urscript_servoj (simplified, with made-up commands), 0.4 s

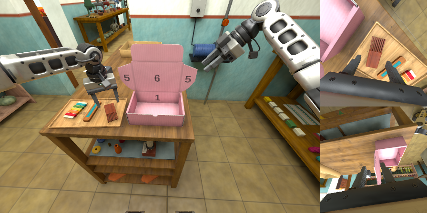R joints 80 32 -48 58 93 -94 -65, 594 -189 215, 13 60 -79, -99 5 -12, 40. L joints 92 39 -96 77 -88 85 -116, 532 234 73, 0 1 -100, -44 90 1, 71. Torso joints 328. Base. Head 0 43. Camera 123 0 426, 73 0 -68, 0 -100 0
right: servoj([1.3883, 0.5660, -0.8311, 1.0199, 1.6317, -1.6435, -1.1270])
right: rq_move(162)
left: servoj([1.5980, 0.6812, -1.6810, 1.3491, -1.5328, 1.4899, -2.0171])
left: rq_move(90)
set_torso([0.328])
set_base([0.000, 0.000, 0.0000])
set_head([-0.0006, 0.7519])

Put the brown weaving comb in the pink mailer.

left: servoj([1.5693, 0.6901, -1.6896, 1.3609, -1.5497, 1.4589, -2.0126])
left: rq_move(113)
set_head([-0.0029, 0.7504])
